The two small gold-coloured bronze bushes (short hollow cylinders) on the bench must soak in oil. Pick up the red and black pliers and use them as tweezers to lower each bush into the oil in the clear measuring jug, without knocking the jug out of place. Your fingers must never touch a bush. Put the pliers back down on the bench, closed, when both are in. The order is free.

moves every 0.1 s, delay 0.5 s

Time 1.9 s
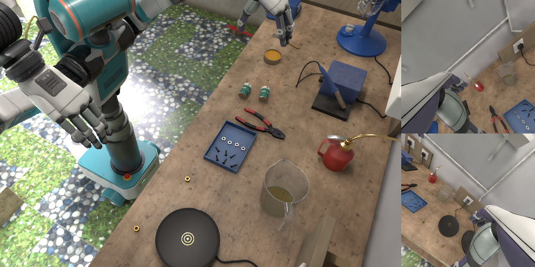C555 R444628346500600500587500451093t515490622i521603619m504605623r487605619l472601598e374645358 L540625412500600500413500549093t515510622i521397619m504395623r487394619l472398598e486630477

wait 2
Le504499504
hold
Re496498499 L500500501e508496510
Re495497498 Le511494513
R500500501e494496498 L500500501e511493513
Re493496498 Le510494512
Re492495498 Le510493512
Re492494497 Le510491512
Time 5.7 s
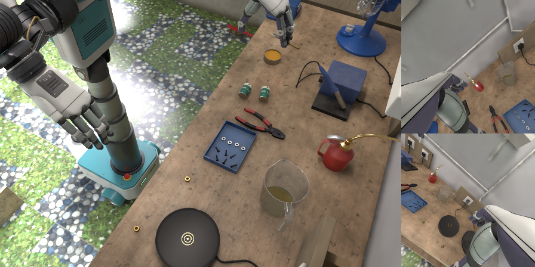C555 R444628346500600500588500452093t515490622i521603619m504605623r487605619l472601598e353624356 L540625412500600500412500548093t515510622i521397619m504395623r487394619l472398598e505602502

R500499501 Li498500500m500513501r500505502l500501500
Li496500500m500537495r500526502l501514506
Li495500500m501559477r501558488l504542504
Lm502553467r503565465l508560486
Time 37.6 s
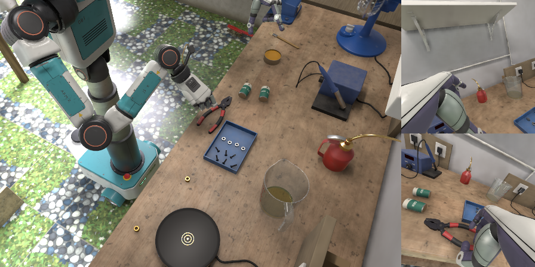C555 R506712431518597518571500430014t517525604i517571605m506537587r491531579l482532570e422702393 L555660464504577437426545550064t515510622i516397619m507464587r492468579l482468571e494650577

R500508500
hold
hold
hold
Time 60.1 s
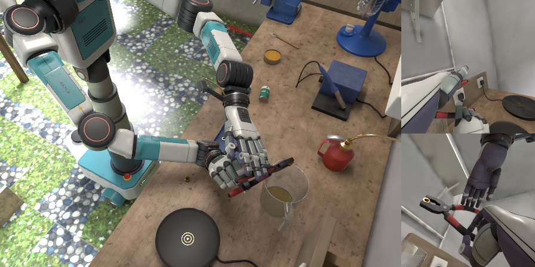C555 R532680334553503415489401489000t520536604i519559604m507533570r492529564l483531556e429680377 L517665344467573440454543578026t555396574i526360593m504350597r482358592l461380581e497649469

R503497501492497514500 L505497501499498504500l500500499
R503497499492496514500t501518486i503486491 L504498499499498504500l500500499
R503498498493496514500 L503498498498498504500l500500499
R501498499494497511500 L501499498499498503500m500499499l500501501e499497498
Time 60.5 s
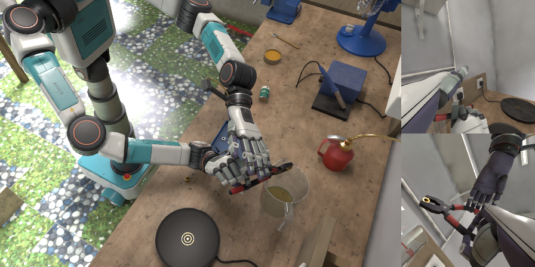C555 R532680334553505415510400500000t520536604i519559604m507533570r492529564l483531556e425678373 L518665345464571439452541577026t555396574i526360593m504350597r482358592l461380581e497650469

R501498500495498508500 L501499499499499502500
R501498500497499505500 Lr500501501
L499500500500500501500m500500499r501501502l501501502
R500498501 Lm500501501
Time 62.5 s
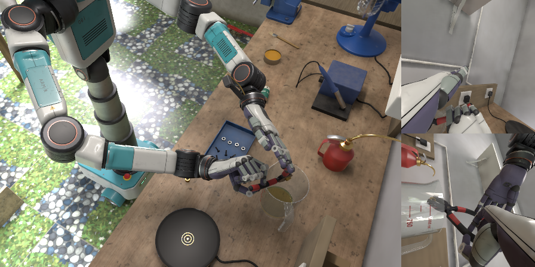C555 R541680334565512425559430540000t520537603i519559605m507533570r492529564l483531556e417663361 L531661345457547423427532560026t555396574i526360593m504350597r483360593l460380581e497651469

R511506505491492511500 L511509506491493511500
R510506505491492511500 L510510507491493511500
R509506505491493510500 L509510507491494510500r500501502
R509506505492493509500 L508509507492495509500l500501500
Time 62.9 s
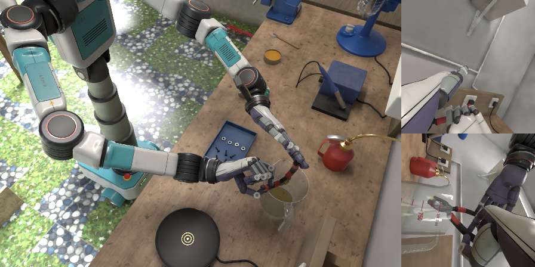C555 R547681334571516432565448555000t521537603i519559605m507533570r492529564l483531556e420657360 L538663346460530413415524547026t555396574i526360593m504350597r482360594l460380582e497657471

R507506504494494508500t499517488i504484489 L506508505493495507500
R506505505495496506500 L504507505494496505500e493512499
R504505505496497504500 L502507505495497504500r501503504
R503503505496496503500 L501505505496498504500l500500499
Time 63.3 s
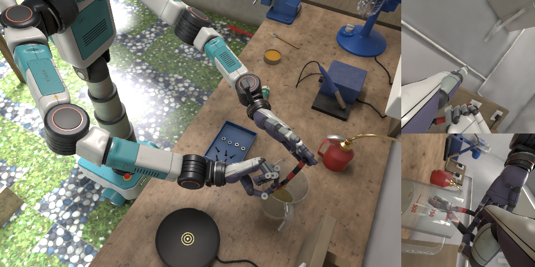C555 R551685336576520438565468569000t521537603i519559605m507533570r492529564l483531556e425652362 L544667349467513406407514534026t555396574i526360593m504350597r483359593l461380581e494666471

R503503504497497503500 L501505503496498503500r501504504l500500499
R504502505498498503500 L502503502497499502500r501504504
R503501504 L500501502r500503503l500501500
R501499503500499500500 L499499501499500501500r500501502l500500501
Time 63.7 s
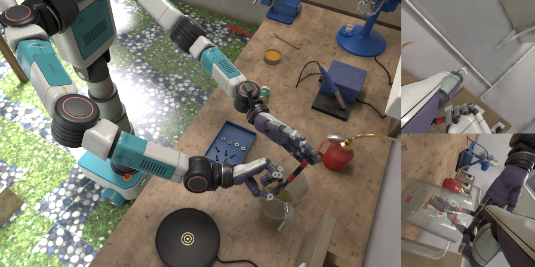C555 R554688337578522441562482576000t521537603i519559605m507533570r492529564l483531556e430648365 L548670351474501403404508526026t555396574i526360593m504350597r482358592l460380581e491672471

hold
hold
Lr500501501
Rt498517488i504484488 L499497502r500502502
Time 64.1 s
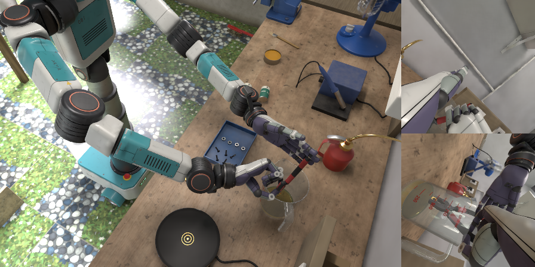C555 R555689338579523443560488579000t521537603i519559605m507533570r492529564l483531556e432647366 L549672353477495403403505523026t555396574i526360593m504350597r483359593l460380580e489675471

L501497504l500500499
L503498505r501501501
L504498506r501502502
L504497507
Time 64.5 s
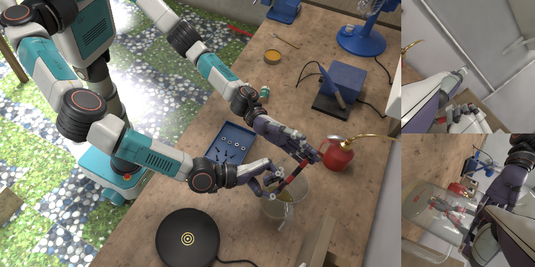C555 R556689338579523444560488579000t521537603i519559605m507533570r492529564l483531556e433647366 L550673353478495403403504522026t555396574i526360593m504350597r482358592l460380581e489675471

L505496509r501502502
L505495511r501500500
L505494513r500499499
L505494513
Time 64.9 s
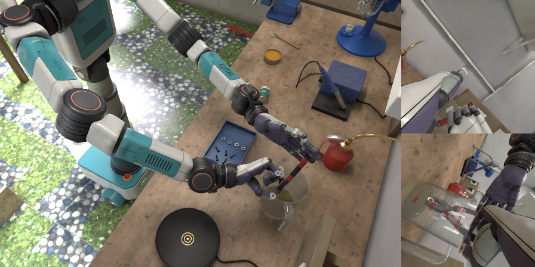C555 R556689338579523444560488579000t519537604i519559605m507533570r492529564l483531556e432647366 L551672355477495403403504522026t555396574i526360593m504350597r482358592l460379581e490675473

L503495511r499499499
L502496508
hold
hold
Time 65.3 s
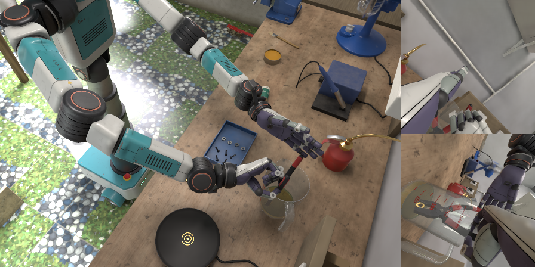C555 R556689338579523444560488579000t516537604i519559604m507533570r492529564l483531556e432647366 L553671359477495403403505523026t555396574i526360593m504350597r483360594l460379581e494676478

hold
R499498501503501498500
R499497502506502496500
R499497501509503494500 L499499501
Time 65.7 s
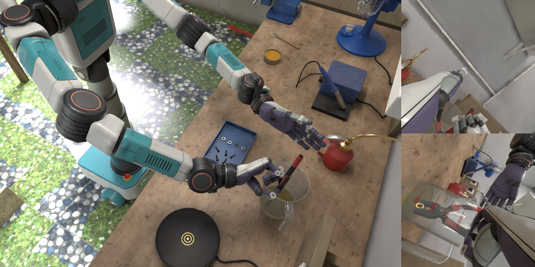C555 R556689338579523444560488579000t516537604i519559604m507533570r492529564l483531556e432647366 L554669363477495403403504523026t555396574i526360593m504350597r482359593l460379581e497676482

R498497498511504492500i503485490 L499500500
R497497498511504492500 L500499500
R498496500511503492500
R499496501510503493500t505517486i502486491
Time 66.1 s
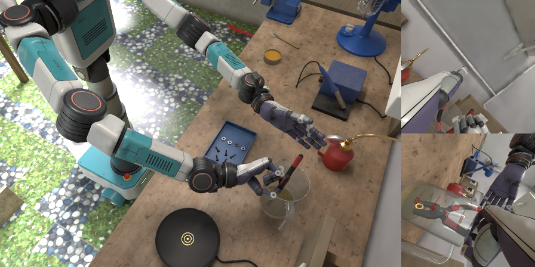C555 R556689339579523444560484578000t515537604i519559604m507533570r492529564l483531556e432648366 L555669363477495403403505522026t555396574i526360593m504350597r482359593l460379581e496676482

R499497501507502494500
R500498502504501497500
hold
hold
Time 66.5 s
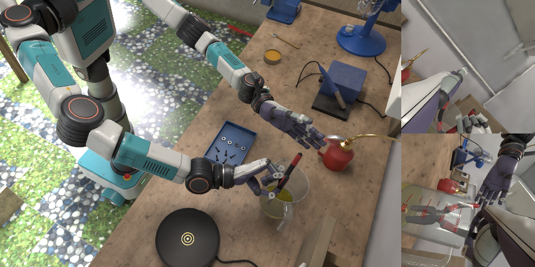C555 R555688338579523443561466571000t514537604i520558603m507533570r492529564l483531556e430653366 L554669363477495403403505523026t555396574i526360593m504350597r482359593l460379581e497676482

Rt507518486
hold
R499498501
R499497501 L499498502
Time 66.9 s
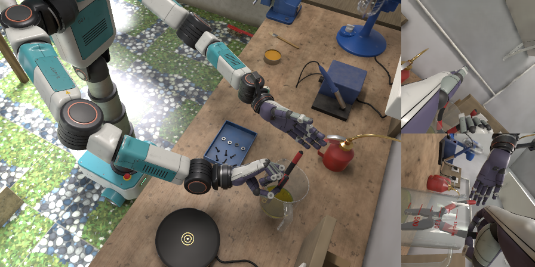C555 R555688338579523443561455566000t514537604i520558603m507533570r492529564l483531556e429655366 L555669363477495403403505523026t555396574i526360593m504350597r482359593l460379581e497676482

R500491501 L499492505
R501483502 L499484508
R502475503 L499477512500500499500
R502468503 L498474515501501498500
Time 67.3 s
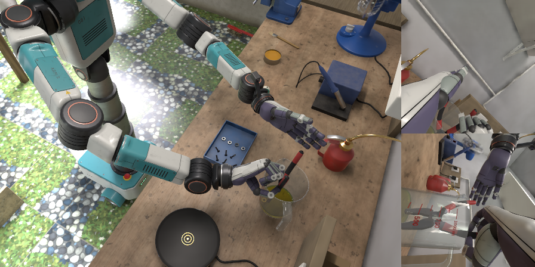C555 R555688338579523443561455566000t514537604i520558603m507533570r492529564l483531556e429655366 L555669363477495403403504523026t555396574i526360593m504350597r482359593l460379581e497676482

R501462503t507518485i502486493 L498477517502502496500
R501458503 L497481518504504494500
R501457503 L496486518507506491500
R500458503501501499500e496483495 L497490518508507488500
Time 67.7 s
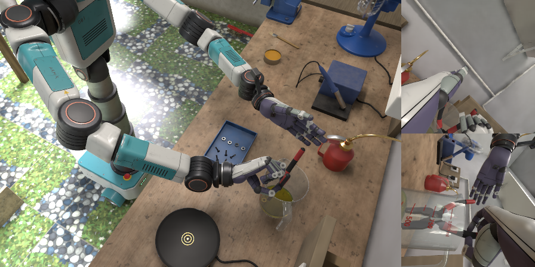C555 R556683339579523443561455566000t514537604i520558603m507533570r492529564l483531556e428653364 L554665365477495403403505522026t555396574i526360593m504350597r482359593l460379581e502672489

R496469504503504499500e491487495 L497492517508507487500
R492480505505505499500e491487494 L496493516507506488500
R488489507507507499500 L495491516507506489500e506488515
R484497507509511500500 L496493516508506488500e504488515
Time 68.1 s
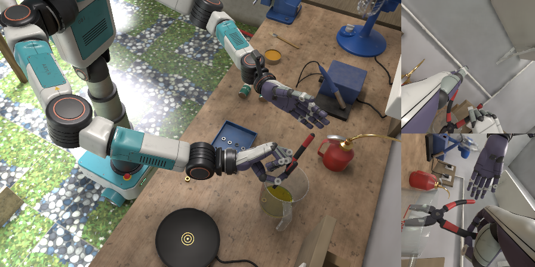C555 R557667340579523443561455566000t515537604i519559604m507533570r492529564l483531556e426645362 L553656373473501404404511527026t555396574i526360593m504350597r482359593l460379581e510661500

R483502507511513501500 L497491517508506487500
R482507507512514501500 L496493518508507487500
R482506506512514500500 L496492518509507487500
R481505506511514500500 L496491518509507487500
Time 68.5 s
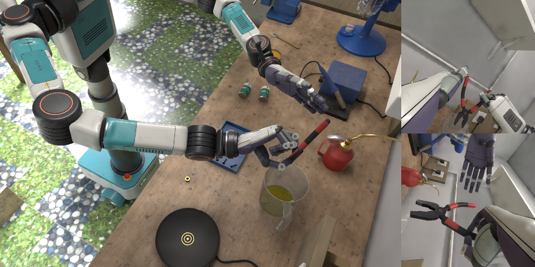C555 R554655341576526440564451560000t516537604i519559605m507533570r492529564l483531556e422638359 L551654380466518408411524538026t555396574i526360593m504350597r482359593l460379580e513654508

R481504507511515500500 L495491518509508487500
R481503508512515500500 L495491517508507487500
R481503507512514500500t506518485i504485490e499492501 L494491516508507487500
R480503506512514500500 L494492517509507487500
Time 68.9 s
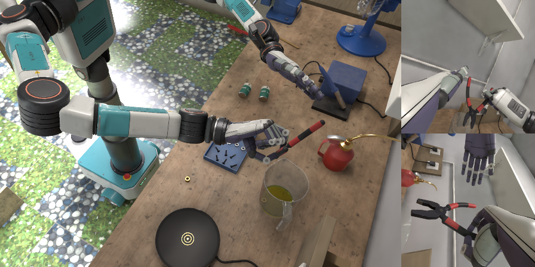C555 R546657344563537431574444538000t516537604i519560605m507533570r492529564l483531556e419629359 L550651388462536415421535550026t555396574i526360593m504350597r482359593l460379580e515648515

R481503507512514500500 L495492517509507487500
R482502508511514500500 L494492517508507487500e500482510
R482503507511514500500 L495493515507507488500e499485509
R481503507511514500500 L496493512506505491500e499491506
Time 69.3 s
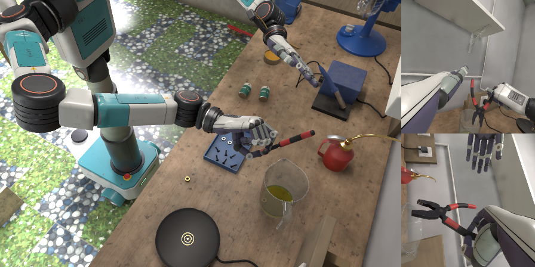C555 R539660347548547426579441514000t516537604i518560605m507533570r492529564l483531556e419627359 L549648395463553423433541561026t555396574i526360593m504350597r482359593l460379580e515643519

R481503507511514500500t504518487 L497496508504503494500e500494503
R482505506512514500500
R482504506512515500500
R482503506511515499500 L499498500
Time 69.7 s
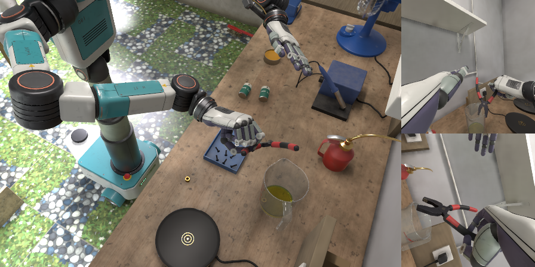C555 R528663349530562428580442483000t518537603i518560605m507533570r492529564l483531556e419625359 L546646403468571437451545575026t555396574i526360593m504350597r482359593l460379580e515635525

R480504505511514500500e502500501
R478505502512513502500e497497499
R476507499513512503500t503517488i504484488e492495497
R474509497513511503500e488496495
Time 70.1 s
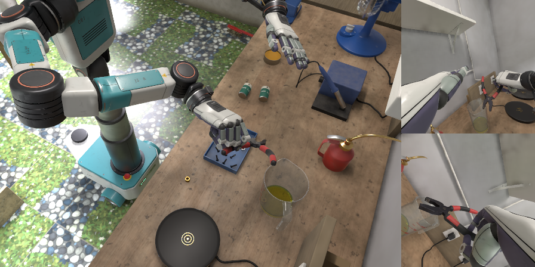C555 R520666352516573434575447460000t519537603i518560605m507533570r492529564l483531556e420625360 L546645406472576442457544579026t555396574i526360593m504350597r482359593l460379580e515634526

R472509496513511504500
R471509496513511504500
R471511495513511504500 L500499500
R472511494514511505500t501517490i504483488 L500500499
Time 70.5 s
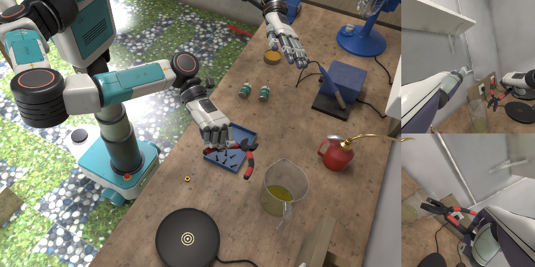C555 R509669354500585448563459434000t519537603i518560606m507533570r492529564l483531556e419624359 L546644406471576441457544579026t555396574i526360593m504350597r482359593l460379580e515634526

R471510494514511505500
R471510495513510504500
R471511495513510504500
R471511496512510503500e480504494
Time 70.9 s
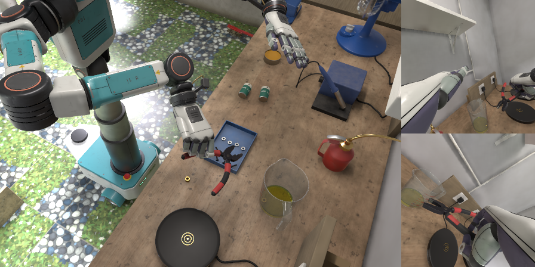C555 R497675353487594467553478418000t520537603i518560606m507533570r492529564l483531556e413625356 L545644407472576441457545578026t555396574i526360593m504350597r482359593l460379580e515634526

R471514498509508500500e474506493
R469517500503504494500e467509493
R467520502498500489500
R466521504494498486500i504482486 L500499500
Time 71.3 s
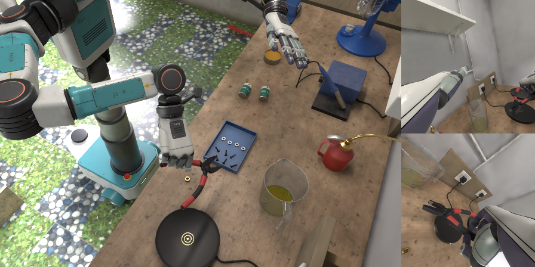C555 R485679351478597487541498409000t519537603i518560606m507533570r492529564l483531556e407628354 L545644406471576441457544579026t555396574i526360593m504350597r482359593l460379580e515634526

R468523505493498485500
R473524504493498487500
R481526503493498490500
R490528503494498494500
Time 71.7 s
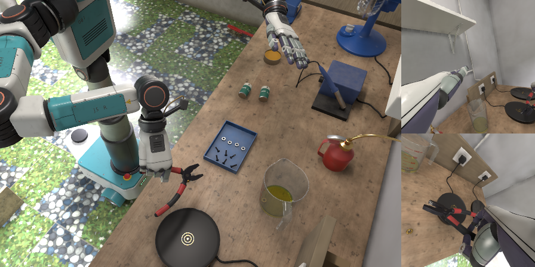C555 R470688351480598502531508405000t519537603i518560606m507533570r492529564l483531556e390632350 L546645406471576441457544579026t555396574i526360593m504350597r482359593l460379580e515634526

R497529502494498497500
R500529501494498498500
R500527501495499499500
R499523501496500499500 L499499501
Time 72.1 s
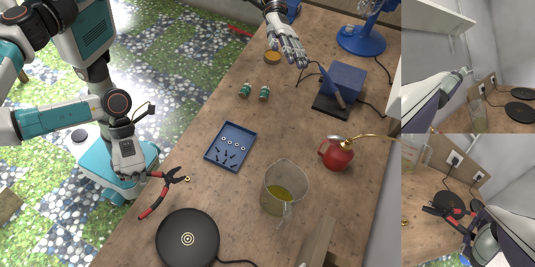C555 R458699352500600492534492406000t519537603i519560606m507533570r492529564l483531556e372640350 L546644406471576441457544579026t555396574i526360593m504350597r482359593l460379580e515634526

R499520500
R500516501
R499512501t501516490
R500509500
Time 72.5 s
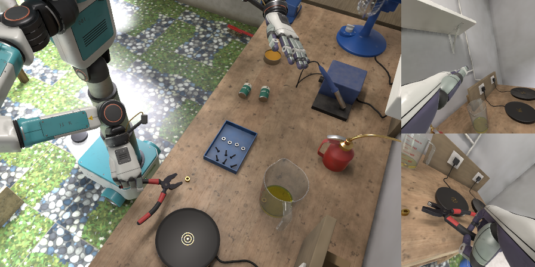C555 R457712352505598483536482408000t519537603i519560606m507533570r492529564l483531556e374645350 L546644406471576441457544579026t555396574i526360593m504350597r482359593l460379580e515634526

R501506501 L501500501
R501502501
hold
hold
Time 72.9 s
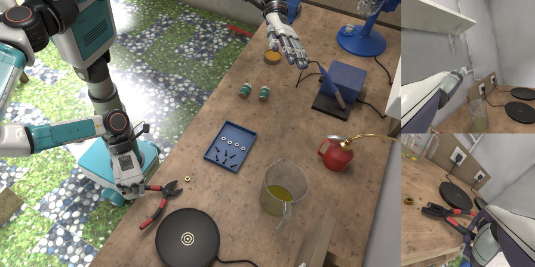C555 R456721352505598481536480409000t519537603i519560606m507533570r492529564l483531556e377648350 L545644406471576442457544579026t555396574i526360593m504350597r482359593l460379580e515634526

hold
hold
R499499500499500500500
L498499500
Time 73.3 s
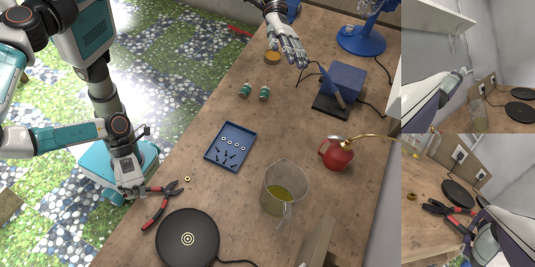C555 R457724352505598481536480409000t519537603i519560605m507533570r492529564l483531556e378649350 L546644406471576441457544579026t555396574i526360593m504350597r482359593l460379580e515634526

hold
Rt501516491i504482485
hold
hold
R502499503498499499500
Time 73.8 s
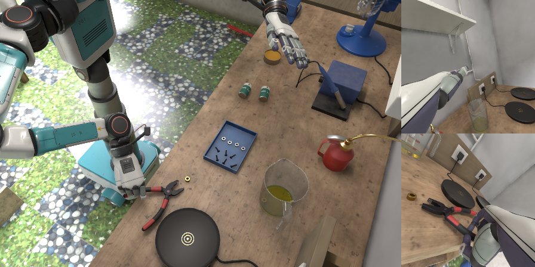C555 R457724352505598480536479409000t519537603i519560605m507533570r492529564l483531556e378649350 L545644406471576441457544579026t555396574i526360593m504350597r482359593l460379580e515634526

R504499506497499499500 L499500500
R506499508497499499500e512500500
R508499509497499499500
R508499508
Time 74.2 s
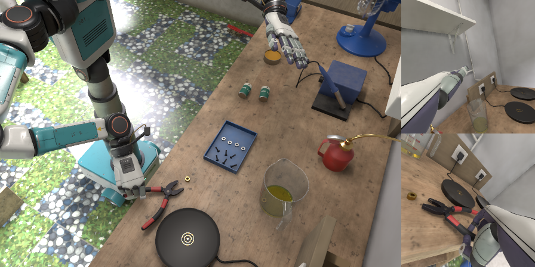C555 R457724352505598480536479409000t519537604i519560605m507533570r492529564l483531556e378649350 L545644406471576441457544579026t555396574i526360593m504350597r482359593l460379580e515634526

R507500507
R505499505 L499498501
R505499504
hold
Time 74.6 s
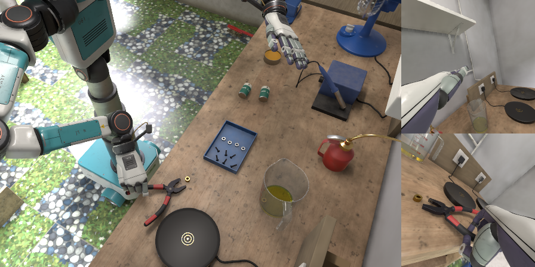C555 R460724355507597476537475410000t519537604i519559604m507533570r492529564l483531556e382650350 L545645406471576441457544579026t555396574i526360593m504350597r482359593l460379580e515634526

hold
hold
R500499501498500500500 L499499500
R501499501496500501500
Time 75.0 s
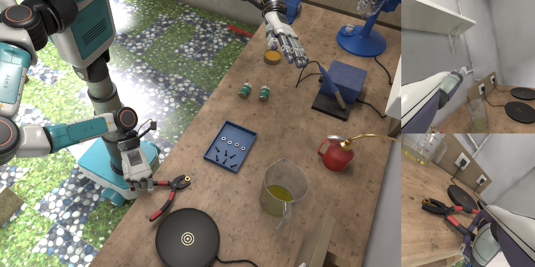C555 R462724357507597476537475411000t519537604i519559604m507533570r492529564l483531556e386651350 L545644407472576441457545578026t555396574i526360593m504350597r482359593l460379580e515634526

R502499502494500503500 L500500501
R502499503492501504500
R502500503492501503500
R501500502493500503500 L499499501
